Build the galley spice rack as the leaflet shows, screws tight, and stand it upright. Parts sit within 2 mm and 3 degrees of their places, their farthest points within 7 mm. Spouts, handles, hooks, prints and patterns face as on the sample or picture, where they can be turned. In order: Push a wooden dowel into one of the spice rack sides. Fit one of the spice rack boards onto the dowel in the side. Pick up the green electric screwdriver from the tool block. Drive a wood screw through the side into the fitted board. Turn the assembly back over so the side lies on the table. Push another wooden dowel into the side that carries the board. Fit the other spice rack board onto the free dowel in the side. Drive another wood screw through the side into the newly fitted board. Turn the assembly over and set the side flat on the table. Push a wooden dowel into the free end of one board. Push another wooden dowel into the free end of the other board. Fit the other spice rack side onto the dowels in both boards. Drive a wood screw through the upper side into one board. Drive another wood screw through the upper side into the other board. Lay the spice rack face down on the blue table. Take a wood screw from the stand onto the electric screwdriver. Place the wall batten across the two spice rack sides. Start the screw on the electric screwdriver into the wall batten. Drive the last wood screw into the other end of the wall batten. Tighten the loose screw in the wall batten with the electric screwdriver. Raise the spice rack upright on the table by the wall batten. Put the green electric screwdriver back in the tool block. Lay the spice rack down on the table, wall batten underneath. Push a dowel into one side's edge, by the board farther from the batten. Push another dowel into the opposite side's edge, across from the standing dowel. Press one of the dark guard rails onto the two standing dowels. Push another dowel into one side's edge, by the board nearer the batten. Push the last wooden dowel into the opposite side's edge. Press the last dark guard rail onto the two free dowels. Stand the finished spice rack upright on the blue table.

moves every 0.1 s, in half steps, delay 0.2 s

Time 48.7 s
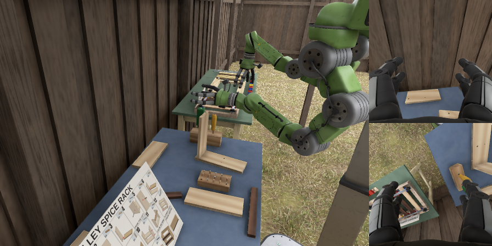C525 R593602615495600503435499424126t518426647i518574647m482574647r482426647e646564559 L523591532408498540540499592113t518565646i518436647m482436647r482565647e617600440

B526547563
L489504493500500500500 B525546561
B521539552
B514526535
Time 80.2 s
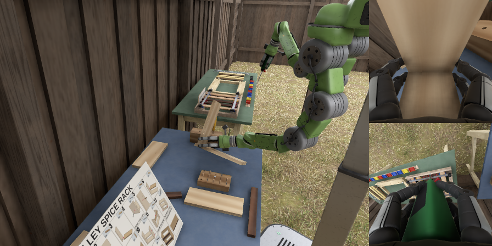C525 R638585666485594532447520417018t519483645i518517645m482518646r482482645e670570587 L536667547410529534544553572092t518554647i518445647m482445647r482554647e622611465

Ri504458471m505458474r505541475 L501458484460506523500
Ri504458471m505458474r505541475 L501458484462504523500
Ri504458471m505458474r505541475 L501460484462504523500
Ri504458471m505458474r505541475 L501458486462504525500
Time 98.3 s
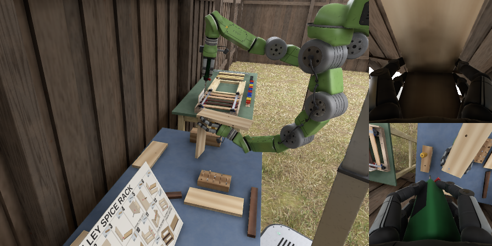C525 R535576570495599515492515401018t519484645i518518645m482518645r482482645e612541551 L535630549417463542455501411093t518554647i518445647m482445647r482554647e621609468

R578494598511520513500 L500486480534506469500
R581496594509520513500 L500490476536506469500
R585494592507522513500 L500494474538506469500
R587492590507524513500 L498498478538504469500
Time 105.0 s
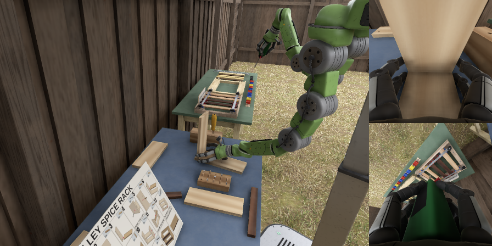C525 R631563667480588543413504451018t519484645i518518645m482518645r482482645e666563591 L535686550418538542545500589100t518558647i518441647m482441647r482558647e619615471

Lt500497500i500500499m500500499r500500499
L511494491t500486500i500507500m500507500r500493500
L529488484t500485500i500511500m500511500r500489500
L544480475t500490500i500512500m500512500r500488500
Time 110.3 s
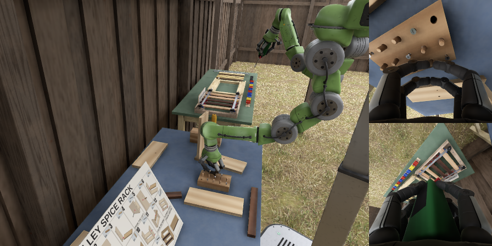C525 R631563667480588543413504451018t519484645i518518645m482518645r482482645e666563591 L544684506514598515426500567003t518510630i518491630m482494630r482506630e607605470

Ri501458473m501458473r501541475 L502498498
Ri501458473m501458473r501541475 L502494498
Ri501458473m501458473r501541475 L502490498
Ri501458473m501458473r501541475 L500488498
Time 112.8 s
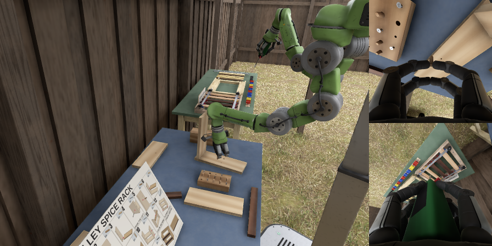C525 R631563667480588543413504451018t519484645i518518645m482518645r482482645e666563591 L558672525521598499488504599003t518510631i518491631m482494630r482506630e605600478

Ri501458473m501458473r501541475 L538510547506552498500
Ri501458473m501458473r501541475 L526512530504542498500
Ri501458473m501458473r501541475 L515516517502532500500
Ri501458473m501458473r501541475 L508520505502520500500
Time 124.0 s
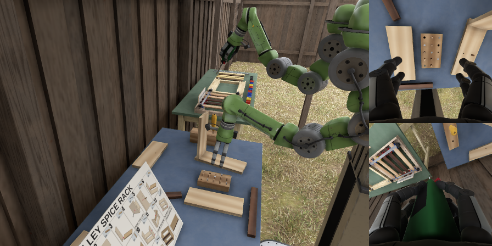C525 R564563615467588534434504425018t519484645i518518645m482518645r482482645e622563554 L548647488491599512528491595117t518566646i518434647m482434647r482567647e613595430

L390540458492498495500
L390538456492500495500
L400536457494500494500
L413532461496500496500
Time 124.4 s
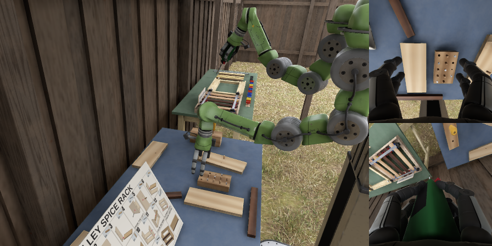C525 R564563615467588534434504425018t519484645i518518645m482518645r482482645e622563554 L524656480496600503527498596117t518566646i518434647m482434647r482567647e596593438

L427526465498500498500
L440522471498500500500
L456516479
L471510486500498500500
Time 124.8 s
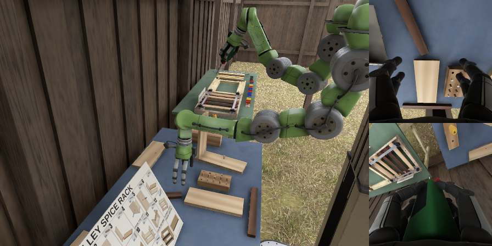C525 R564563615467588534434504425018t519484645i518518645m482518645r482482645e622563554 L506663472500600500527500596117t518566646i518434647m482434647r482567647e578588441

L487504491
hold
hold
hold
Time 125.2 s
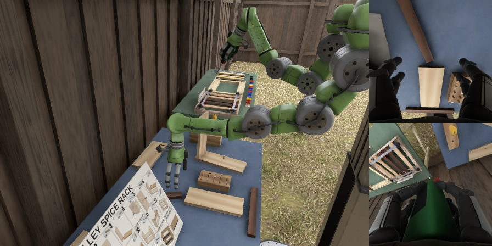C525 R564563615467588534434504425018t519484645i518518645m482518645r482482645e622563554 L501665470501600500526500597117t518566646i518434647m482434647r482567647e571585442

hold
B496492505
B490478513
B484464520
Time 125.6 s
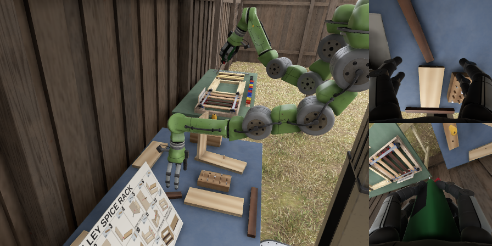C525 R564563615467588534434504425018t519484645i518518645m482518645r482482645e622563554 L501665470500600500526500597117t518566646i518434647m482434647r482567647e571585442

L511492507 B481458523
B482460522
B487471516
B494486508
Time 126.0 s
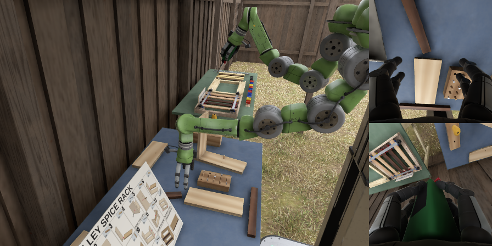C525 R567563620465588532439504421018t519484645i518518645m482518645r482482645e628563562 L512665472500600500520500598117t518566646i518434647m482434647r482567647e582585447

hold
hold
hold
hold
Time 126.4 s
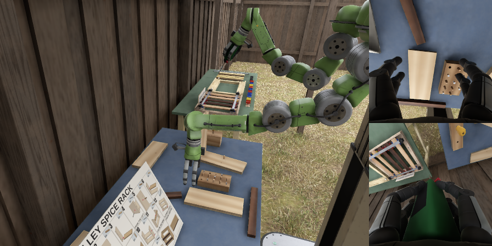C525 R568564623464588531441504420018t519484645i518518645m482518645r482482645e630563567 L517665474500600499518501598117t518566646i518434647m482434647r482567647e588585451

hold
hold
hold
hold
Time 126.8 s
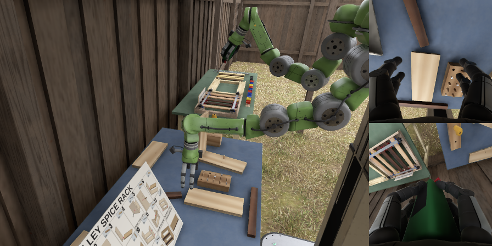C525 R567563621464588531441504420018t519484645i518518645m482518645r482482645e630563566 L516666472500600500518500598117t518566646i518434647m482434647r482567647e588585450

hold
hold
R502494494 L515500489498500500500
L537498485496502500500
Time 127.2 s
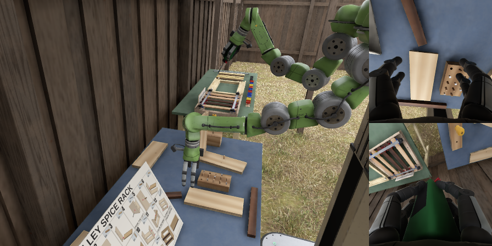C525 R568564623464588531441504420018t519484645i518518645m482518645r482482645e630563567 L516665474500600500518500598117t518566646i518434647m482434647r482567647e588585451

L555502480496504500500
L564506471498504500500
L577514462500506500500
L583516456502506500500
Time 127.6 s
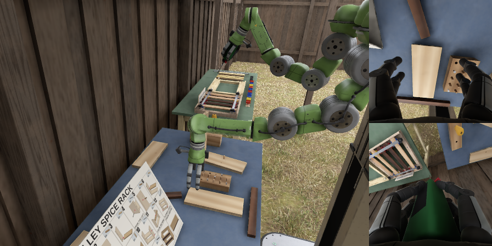C525 R568563622464588531441504420018t519484645i518518645m482518645r482482645e630563567 L523666470500600498520502598117t518566646i518434647m482434647r482567647e595588449

L583518456504506498500
R502496494 L575516460504506498500
L564518467502506498500
L546520476502504500500
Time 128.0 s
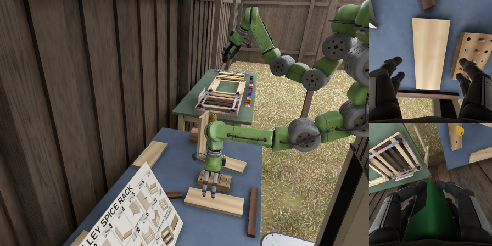C525 R568563622464588531441504420018t519484645i518518645m482518645r482482645e630563567 L540669461500600500524501597117t518566646i518434647m482434647r482567647e612595442

L527524486
L510526495
L502518498
hold
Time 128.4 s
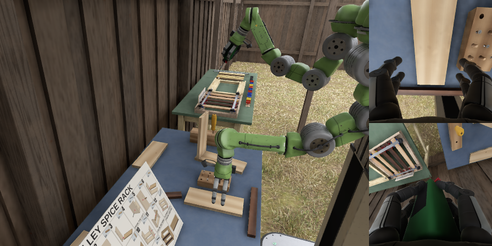C525 R568563622464588531441504420018t519484645i518518645m482518645r482482645e630563567 L548673457500600501527499596117t518566646i518434647m482434647r482567647e622598439

hold
hold
hold
hold
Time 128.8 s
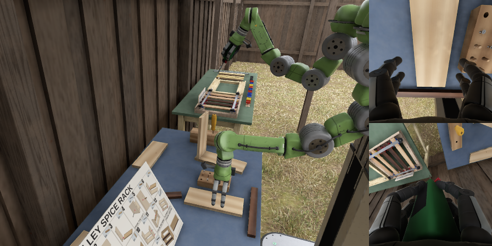C525 R567563622464588531441504420018t519484645i518518645m482518645r482482645e630563567 L548676457500600501527499596117t518566646i518434647m482434647r482567647e622599439

L504518502
L506538504
L508550503
L506548500
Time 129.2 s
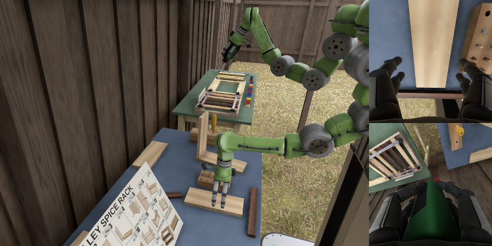C525 R568563622464588531441504420018t519484645i518518645m482518645r482482645e630563567 L548677458500600501527499596117t518566646i518434647m482434647r482567647e622599439

L504540498
L502528498
L502514498
hold
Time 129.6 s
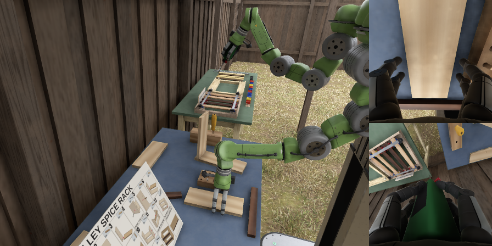C525 R568563622464588531441504420018t519484645i518518645m482518645r482482645e630563567 L549687458500600500527499596117t518566646i518434647m482434647r482567647e621602439

hold
L500500498498500500500t500495500i500503500m500502500r500498500
Lt500490500i500508500m500507500r500492500
Lt500487500i500512500m500511500r500488500
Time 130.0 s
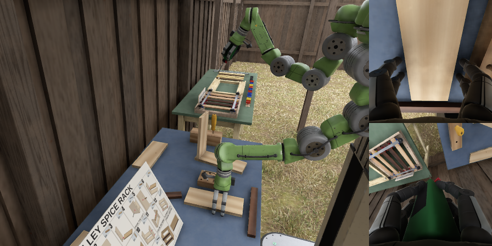C525 R568563622464588531441504420018t519484645i518518645m482518645r482482645e630563567 L549689458500600500527500596117t518566646i518434647m482434647r482567647e621602440

Li500512500m500511500r500489500
Lt500498500i500501500m500506500r500495500
Lt500499501i500510501m500508501r500492501
Lt500488502i500526501m500523501r500476501
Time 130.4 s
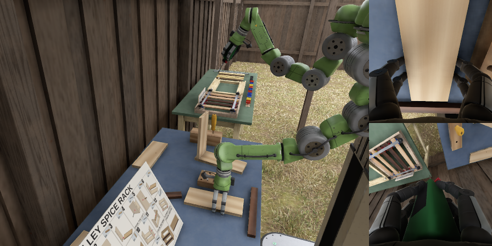C525 R568563622464588531441504420018t519484645i518518645m482518645r482482645e630563567 L549689458500600500527500596097t518556646i518443646m482443647r482557647e620602440

L502498498t500476501i500541497m500538498r500461498
Lt500475500m500537497r500460497
Lm500536497
hold
hold
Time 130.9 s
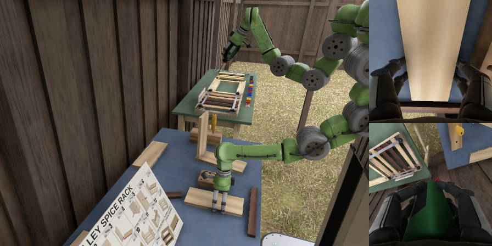C525 R568563622464588531441504420018t519484645i518518645m482518645r482482645e630563567 L549689458500600500527500596094t518556647i518446647m482446647r482556647e620602440

hold
L502500500
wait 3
L504480500
L502458500500500502500
L496436506496500506500
L491424519493498513500
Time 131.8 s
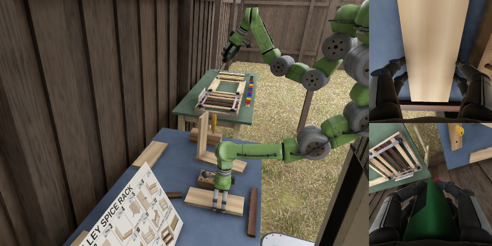C525 R567563622464588531441504420018t519484645i518518645m482518645r482482645e630563567 L549687458500600500527500596094t518556647i518446647m482446647r482556647e621602440

L484424549492498523500
L480430576492498531500
L485438593497500538500
L496446599504502546500
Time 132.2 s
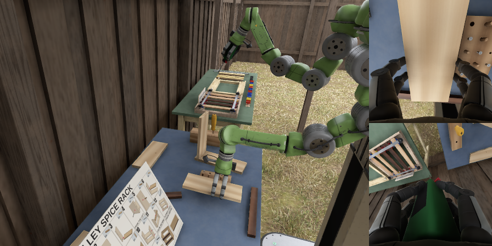C525 R568563622464588531441504420018t519484645i518518645m482518645r482482645e630563567 L546672465488599495525508596094t518556647i518446647m482446647r482556647e625600440

L507454592510504551500
L516458577516506555500
L521462563520508555500
L522468554520510555500
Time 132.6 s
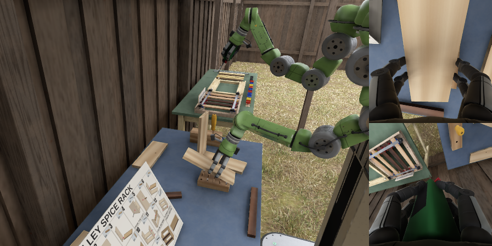C525 R567564623464588531441504420018t519484645i518518645m482518645r482482645e630563567 L544661486456590498522514597094t518556647i518446647m482446647r482556647e633601441

L522476550522510552500
L520482549522512552500
L518486547522514550500
L517488545522516548500
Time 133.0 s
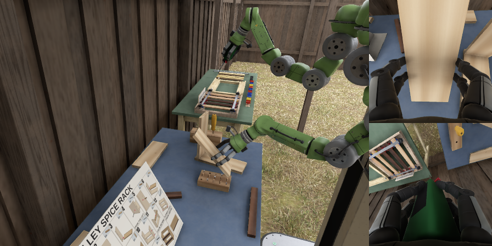C525 R568563622464588531441504420018t519484645i518518645m482518645r482482645e630563567 L547655497429569511524509597094t518556647i518446647m482446647r482556647e644605433

L517490541521516544500
L515494535521514540500
L512498529519514537500
L510500525516514531500
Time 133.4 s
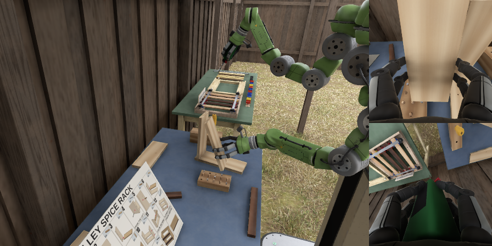C525 R568563622464588531441504420018t519484645i518518645m482518645r482482645e630563567 L551651509411534529532503595094t518556647i518446647m482446647r482556647e647610427

L510504519514512525500
L507506513512510521500
L505506508509508517500
L502504506507506513500
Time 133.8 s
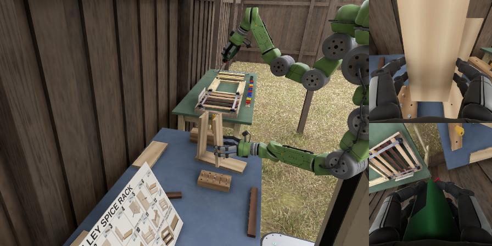C525 R568563622464588531441504420018t519484645i518518645m482518645r482482645e630563567 L552651514409512540540500591094t518556647i518446647m482446647r482556647e646614428

L502504504505504510500
L502504500505504508500
hold
L502498498
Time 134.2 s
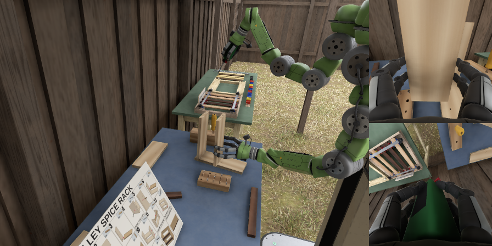C525 R568563622464588531441504420018t519484645i518518645m482518645r482482645e630563567 L553653516410502544544500590094t518556647i518446647m482446647r482556647e645615430

hold
hold
L509498509
L516498521
L520498531
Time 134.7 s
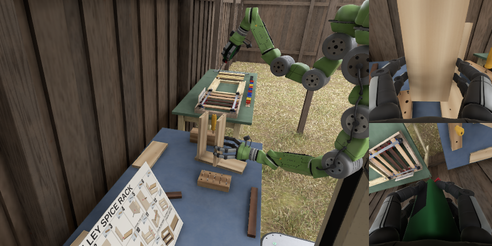C525 R568563622464588531441504420018t519484645i518518645m482518645r482482645e630563567 L553653516411500545545500589094t518556647i518446647m482446647r482556647e645615431

L525500534
L525500538
L523500538
L523502538500502502500
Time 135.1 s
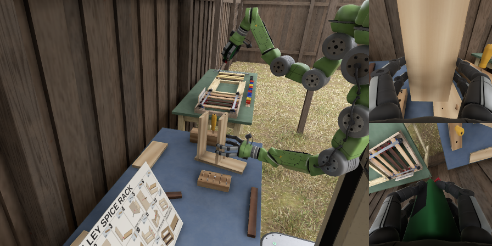C525 R568563622464588531441504420018t519484645i518518645m482518645r482482645e630563567 L556653521411500545545500589094t518556647i518446647m482446647r482556647e643615434

L523506536
L521512533
L518516527
L511520515
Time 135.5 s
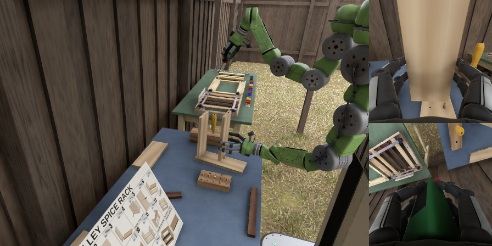C525 R568563622464588531441504420018t519484645i518518645m482518645r482482645e630563567 L561654531411499545545500589094t518556647i518446647m482446647r482556647e640615440

Rm501458474r501540476 L504520504
L502518498
L502514496
hold
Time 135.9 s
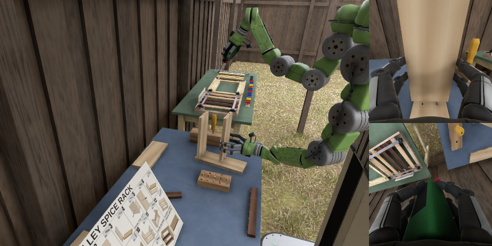C525 R568563623464588531441504420018t519484645i518518645m482518645r482482645e630563567 L563659535411499545545500589094t518556647i518446647m482446647r482556647e639615446

hold
L504502496
hold
L502502498500500500500t500483500i500529499m500528499r500469499
L502504498t500494501i500510501m500509501r500490501
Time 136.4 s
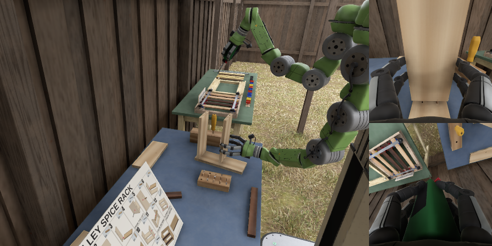C525 R568563622464588531441504420018t519484645i518518645m482518645r482482645e630563567 L563660535411499545545500589094t518556647i518446647m482446647r482556647e638615448

L504506496t500501500i500499500m500499500r500501500
L504504496t500501500i500499500m500499500r500501500
L504500496t500502500i500499500m500499500r500502500
L502496498t500502500i500499500m500498500r500502500
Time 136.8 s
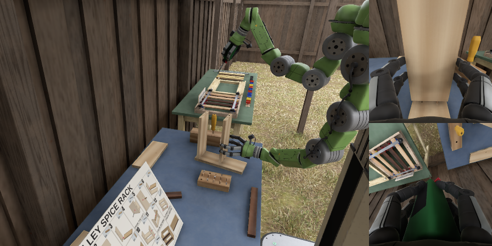C525 R568563622464588531441504420018t519484645i518518645m482518645r482482645e630563567 L563661535411499545545500589097t518557648i518444647m482444647r482557647e638615448

Lt500506500i500495500m500495500r500506500
L502496498t500507500i500491500m500492500r500507500
L502492496t500505499r500505499
L502478498i500496499m500496499
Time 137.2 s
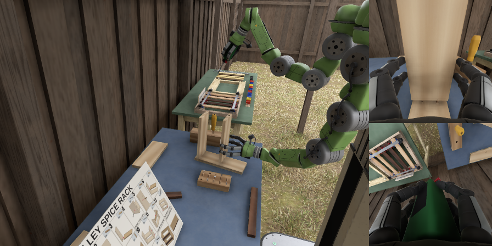C525 R568563622464588531441504420018t519484645i518518645m482518645r482482645e630563567 L563661535411499545545500589105t518562648i518441647m482441647r482561647e638615448

L502460498
L502438498r500501500
L502422496
L502406498
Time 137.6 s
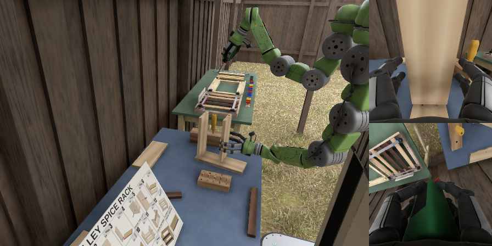C525 R568563622464588531441504420018t519484645i518518645m482518645r482482645e630563567 L563657535411499545545500589114t518565647i518435647m482436647r482564646e639615445

L500398498
L502394498
L502392496
L499394492
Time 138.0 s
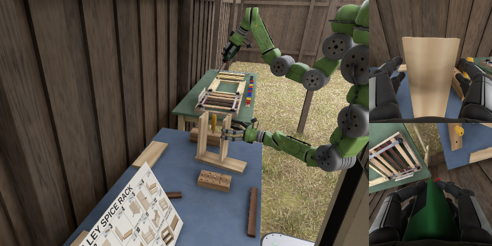C525 R568563622464588531441504420018t519484645i518518645m482518645r482482645e630563567 L563636535411500546546500589114t518565646i518435646m482435647r482565646e642614437

L493404487
L481440465
L472476446
L474498446
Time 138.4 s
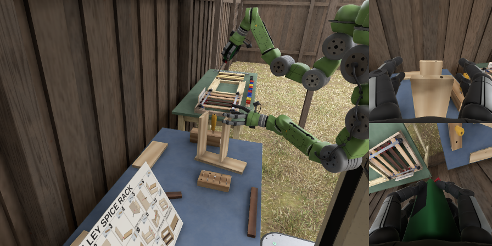C525 R568563622464588531441504420018t519484645i518518645m482518645r482482645e630563567 L562615534411500546546500589114t518565646i518435646m482435647r482565646e643612432

L479504458
L490504475
hold
L502498498
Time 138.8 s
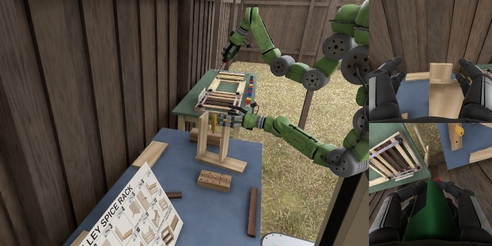C525 R568563622464588531441504420018t519484645i518518645m482518645r482482645e630563567 L557614525411499546546500589114t518565646i518435646m482435647r482565646e646611426

hold
L500500498
L500508498
L500518498
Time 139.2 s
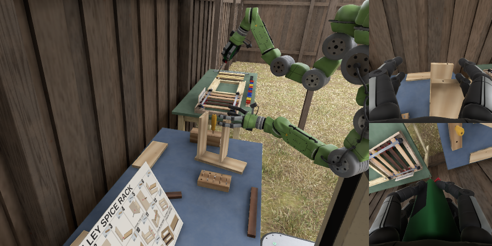C525 R568563623464588531441504420018t519484645i518518645m482518645r482482645e630563567 L557615524411499545545500589114t518565646i518435646m482435647r482565646e647611426

L502526498
L502530498
L502536496
L502540496
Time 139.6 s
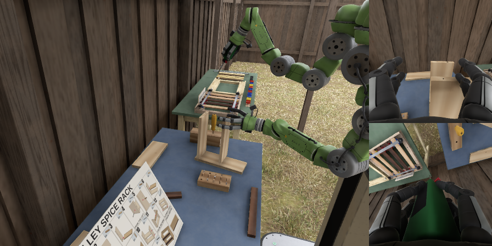C525 R568563622464588531441504420018t519484645i518518645m482518645r482482645e630563567 L556618524411498545545499589114t518565646i518435646m482435647r482565647e646611426

L502544494
L502544494
L502546494
L502550494
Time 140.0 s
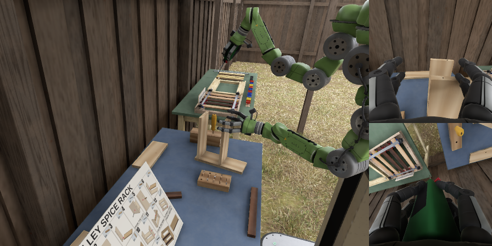C525 R568563622464588531441504420018t519484645i518518645m482518645r482482645e630563567 L556621524411497545545495589114t518565646i518435646m482435647r482565647e646612427

L502550494
L502552494
hold
hold
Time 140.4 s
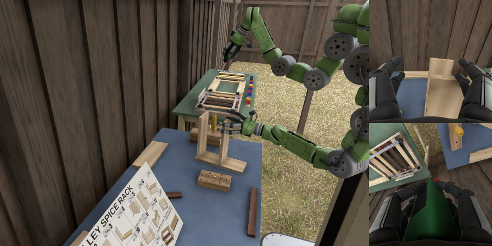C525 R568563622464588531441504420018t519484645i518518645m482518645r482482645e630563567 L556622524411496545546492589114t518565646i518435646m482435647r482565647e645613428

hold
hold
hold
R485508487498498502500 L504506494
R474518470498496506500e502518480 L501466490476496504500e505494492
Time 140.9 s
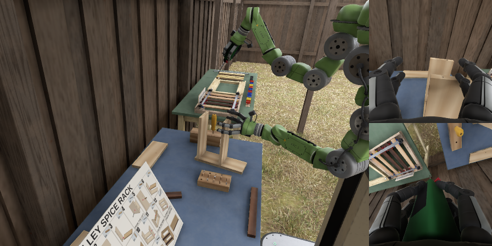C525 R569563622464588531441504420018t519484645i518518645m482518645r482482645e630564567 L556623524411496545546490588114t518565646i518435646m482435647r482565647e645613428

R464528451499496508500e504530470 L488450479482484505500e498492500
R461530433499494510500 L475448462491470509500e491492515
R459534411497492512500 L459466431495462508500
R456538397495490514500 L443474408498458506500
